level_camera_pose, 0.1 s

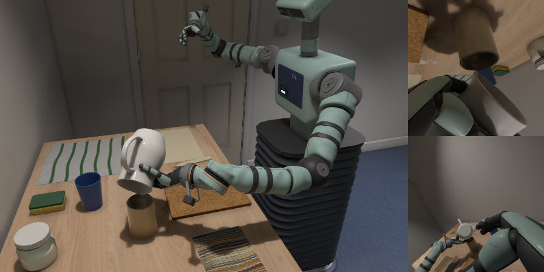R -26 196 1182, 48 32 -82, -86 0 -51, 81, tips 13 -10 103, 18 89 104, 3 90 105. L -165 443 665, -93 -37 1, 30 -77 -56, 81, tips 14 9 104, 18 -86 105, 3 -88 105. Camera 624, 0 45 89, 100 0 0
R493549546548532418414500449081t500500500i500500500m500500500 L459611416407463501530423444081t500500500i500500500m500500500

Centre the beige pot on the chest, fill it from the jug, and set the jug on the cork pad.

L459611416407464500529425441069t501455501i499530502m500522499
